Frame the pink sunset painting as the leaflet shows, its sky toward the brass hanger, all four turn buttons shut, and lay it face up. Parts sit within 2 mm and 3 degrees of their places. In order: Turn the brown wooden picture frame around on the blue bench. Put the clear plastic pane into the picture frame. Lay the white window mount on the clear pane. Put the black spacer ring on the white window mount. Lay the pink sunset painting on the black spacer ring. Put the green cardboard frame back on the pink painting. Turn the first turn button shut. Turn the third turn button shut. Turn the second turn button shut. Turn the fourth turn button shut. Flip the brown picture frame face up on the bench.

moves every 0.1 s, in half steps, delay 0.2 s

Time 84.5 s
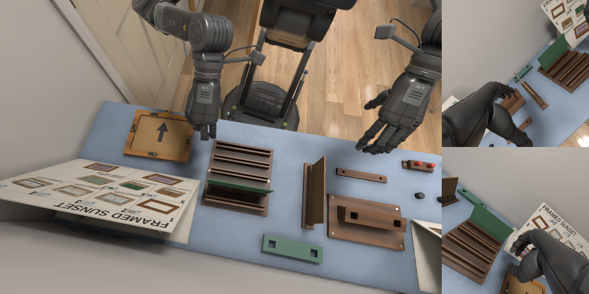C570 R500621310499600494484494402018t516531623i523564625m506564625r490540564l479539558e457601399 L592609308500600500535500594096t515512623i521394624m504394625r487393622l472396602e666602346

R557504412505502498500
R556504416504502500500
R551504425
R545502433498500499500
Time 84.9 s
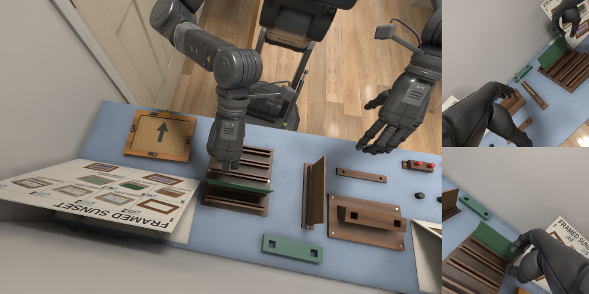C570 R514622289500600501483500401024t515527624i524566625m506566625r490540566l478539560e477596377 L592609308500600500535500594096t515512623i521394624m504394625r487393622l472396602e666601346

R531500448498500499500
R519500467
R508500484
R502500496
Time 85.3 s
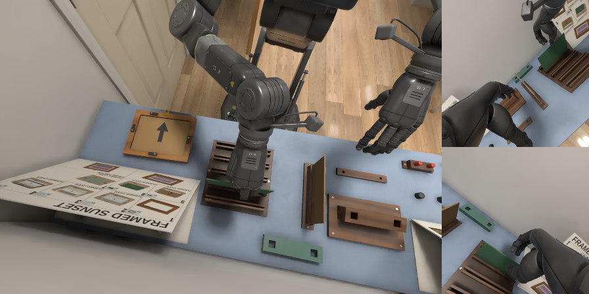C570 R522623277500600501483501401024t515527624i524566625m506566625r490540566l478539560e487592369 L592609308500600500535500594096t515512623i521394624m504394625r487393622l472396602e666601346

hold
hold
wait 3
R496498504
hold
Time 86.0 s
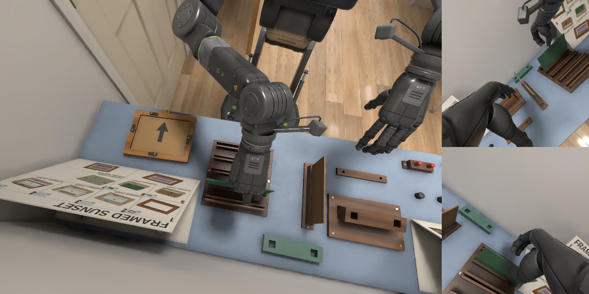C570 R523623276500600500483500402024t515527624i524566625m506566625r490540566l478539560e489591368 L592609308500600500535500594096t515512623i521394624m504394625r487393622l472396602e666601346

hold
hold
R501510503
R501524503
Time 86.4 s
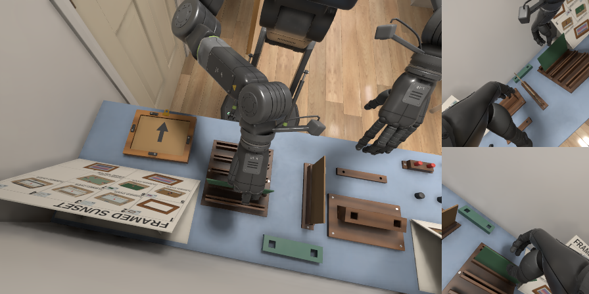C570 R522623276500600500483500402024t515527624i524566625m506566625r490540566l478539560e489591368 L592609308500600500535500594096t515512623i521394624m504394625r487393622l472396602e666601346

R501532503
R499532502
R498528504
R498524504
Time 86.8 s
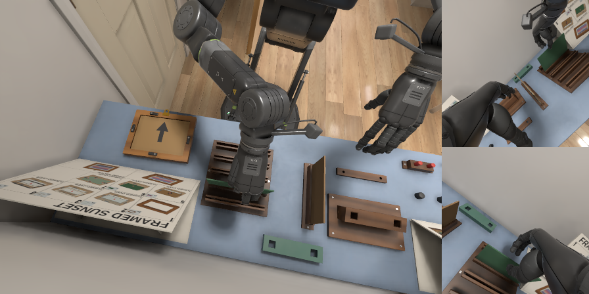C570 R523629276500600500483500401024t515527624i524566625m506566625r490540566l478539560e490594369 L592609308500600500535500594096t515512623i521394624m504394625r487393622l472396602e666601346

hold
R499502502
hold
Rt500506500i500496500m500496500
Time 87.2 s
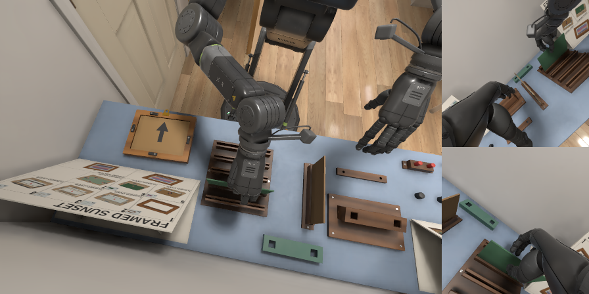C570 R523633276500600500483500402024t515527624i524566625m506566625r490540566l478539560e490596370 L592609308500600500535500594096t515512623i521394624m504394625r487393622l472396602e666601346

hold
Ri500496500m500496500
Rt500505500i500495500m500496500
Rt500504500m500496500
Rt500504500i500495500m500496500
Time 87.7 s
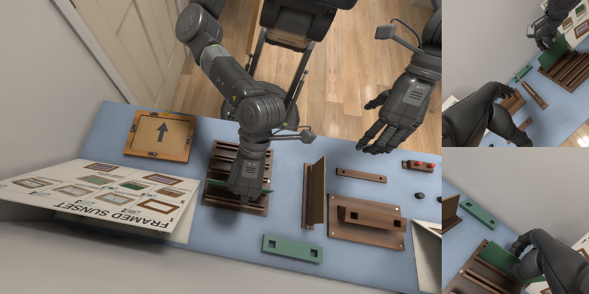C570 R523633276500600500483500402015t515533624i524562625m506562625r490540566l478539560e490596370 L592609308500600500535500594096t515512623i521394624m504394625r487393622l472396602e666601346

Rt500505500i500495500m500495500
Ri500495500m500495500
Rt500505500i500495500m500495500
Rt500501500m500495500
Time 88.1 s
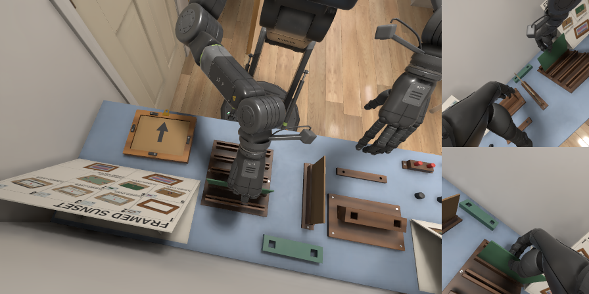C570 R523633276500600500483500402003t515538625i524556626m506556625r490540566l478539560e490596370 L592609308500600500535500594096t515512623i521394624m504394625r487393622l472396602e666601346

Rt500505498i499498499m500499499r500500499
Rt501511496i499496498m499498498r500500497l501500498
Rt502517493i498494497m499496496
Rt502515494m499494497r500500497l501501497
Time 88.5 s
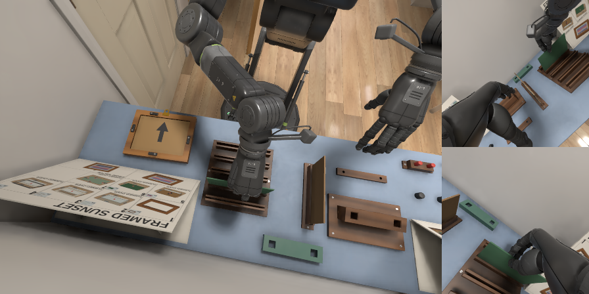C570 R523633276500600500483500402000t515539625i524554626m507554625r490540566l478539559e490596370 L592609308500600500535500594096t515512623i521394624m504394625r487393622l472396602e666601346

Rr500500497
Rt501513495i499492497r500500497l500500498
Rr500500497l500500498
hold
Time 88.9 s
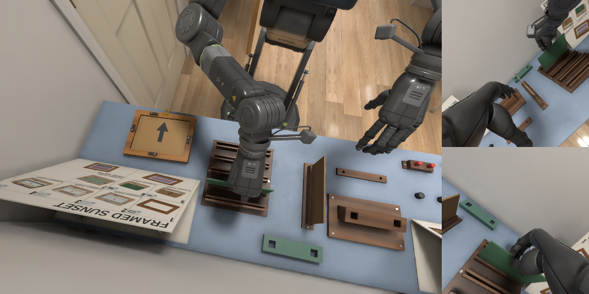C570 R523633276500600500483500402000t515541624i523554625m506554625r490540562l479540556e490596370 L592609308500600500535500594096t515512623i521394624m504394625r487393622l472396602e666601346

Ri498493497r500500497l500501498
R498484504
R498462504r500501498l500501498
R499442502e492472489
R499426502e492462485
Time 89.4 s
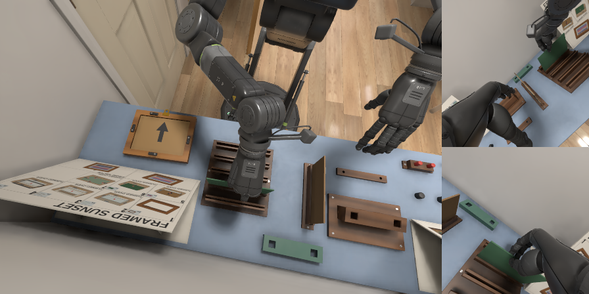C570 R523632276500600500483500402000t515541624i524554625m506554625r491540558l479541553e490596370 L592609308500600500535500594096t515512623i521394624m504394625r487393622l472396602e666601346

R498414504r499501499l500501498
R498398504
R481412515500502500500
R452440534500508500500r500501499
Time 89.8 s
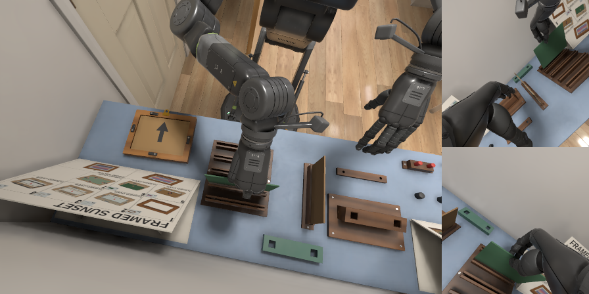C570 R522615276500600500483500402000t515541624i524554625m506554625r490541557l478542551e488586366 L592609308500600500535500594096t515512623i521394624m504394625r487393622l472396602e666602346

R423478551500512500500
R410502558500512500500
R408516559501514498500e431522553
R410520558503514499500
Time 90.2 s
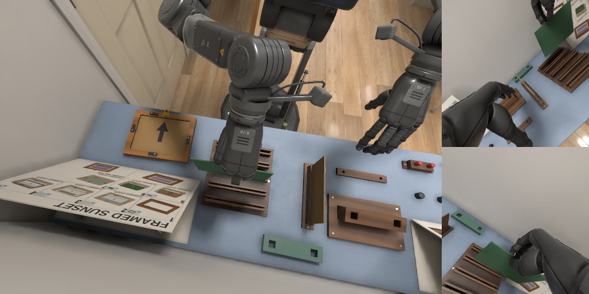C570 R513604282500600500478499403000t515541624i524554625m506554625r490542556l478542551e480586370 L592609308500600500535500594096t515512623i521394624m504394625r487393622l472396602e666602346

R410518560502514501500
R412518559500514500500
R410518560500514500500
R408518559500514500500
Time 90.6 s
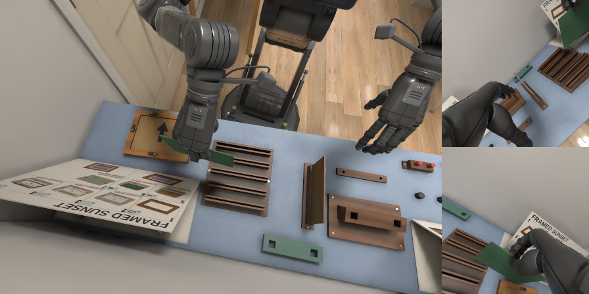C570 R493608295500600500468500405000t515541624i524554625m506554625r490542556l478542550e466591382 L592609308500600500535500594096t515512623i521394624m504394625r487393622l472396602e667601346

R408518559502514501500
R410520560502514501500e453500571
R418526555500512500500
R433538545500510500500
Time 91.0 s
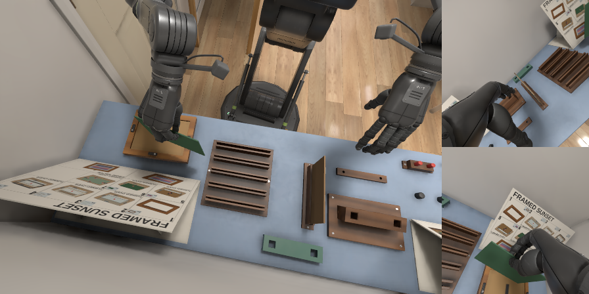C570 R471613309500600500456500410000t515541624i524554625m506554625r490542556l478542550e452594401 L592609308500600500535500594096t515512623i521394624m504394625r487393622l472396602e667601346

R453546532502508501500
R478542516
R495528506
R499512502500500500500
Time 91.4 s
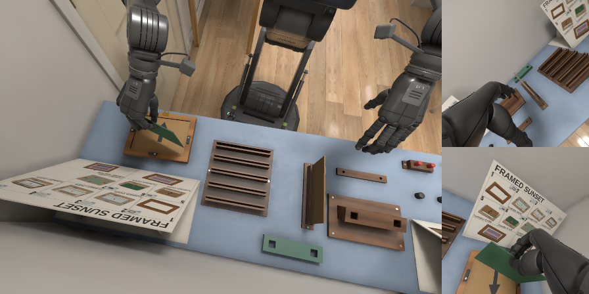C570 R457622317500600500450500413000t515541624i524554625m506554625r490542556l478542550e448597412 L592609308500600500535500594096t515512623i521394624m504394625r487393622l472396602e666602346

hold
hold
hold
Rm500493496r500501500
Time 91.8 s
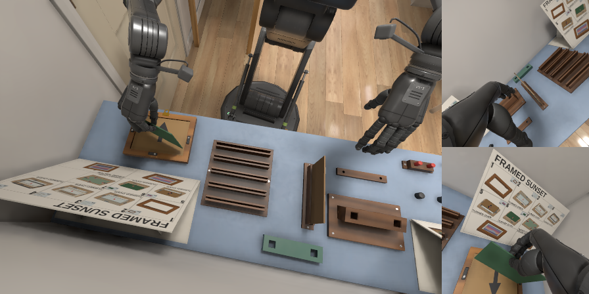C570 R457625317500600500450500413000t515541624i524554625m506554625r490542556l478542550e448597412 L592609308500600500535500594096t515512623i521394624m504394625r487393622l472396602e666601346

R502498501
R504498500
hold
hold
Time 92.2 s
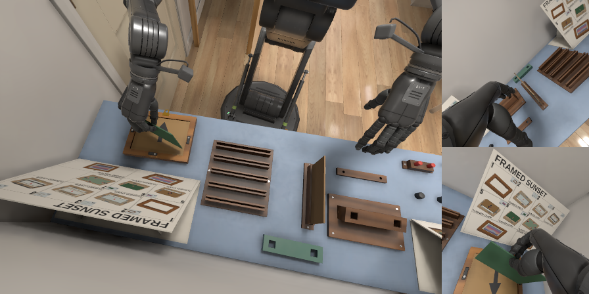C570 R457625317500600500450500413000t515541624i524554625m506554625r490543556l478542550e448597412 L592609308500600500535500594096t515512623i521394624m504394625r487393622l472396602e666601346

hold
R499504506496506503500
R499510511492512507500
R501516512492512507500
R501516507493508505500
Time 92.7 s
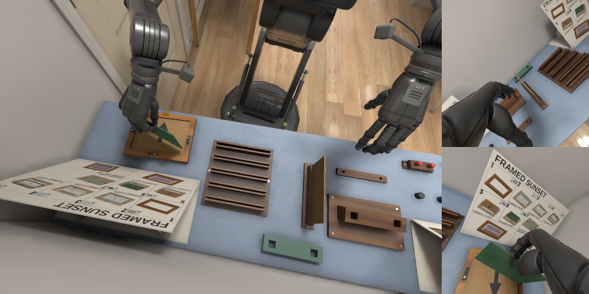C570 R457626318499600499448498415000t515541624i524554625m506554625r490543556l478542550e448598413 L592609308500600500535500594096t515512623i521394624m504394625r487393622l472396602e666602346

R498514499496500503500
R497510492499492502500
R499506484500484500500
R500500478500476500500
